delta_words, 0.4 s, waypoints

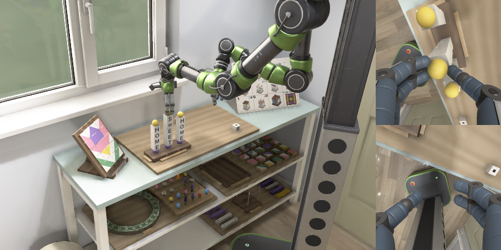R 160 797 1651, 0 100 0, 41 0 91, 43, tips 0 -31 145, 12 29 147, -12 29 146. L -64 832 1600, 4 99 -16, -23 16 96, 22, tips 0 20 146, 12 -20 146, -12 -19 147. Base. Camera 1075, 2 49 87, 100 -3 0

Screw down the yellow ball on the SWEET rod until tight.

R right 0 open 1t500500500i500500500m500500500 L right 3 near 1 cw 62 close 18t500479491i500514495m500515495 B500500500
